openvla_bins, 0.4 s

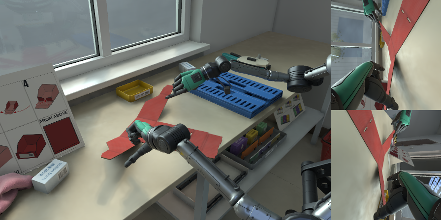R 48 -67 1175, -59 37 72, -67 27 -69, 68, tips 15 -10 124, 15 103 125, 6 44 74, -10 40 66, -21 39 60. L -105 119 852, -71 54 44, -3 61 -79, 69, tips 15 10 124, 15 -104 124, 6 -43 74, -10 -40 66, -21 -39 59. Base. Camera 1410, 0 -86 -51

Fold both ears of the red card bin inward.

127 129 129 131 127 128 181 128 128 128 128 128 128 128 128 128 128 128 128 128 128 128 127 129 128 125 128 130 183 128 128 128 128 128 128 128 128 128 128 128 128 128 128 128 128 128 128
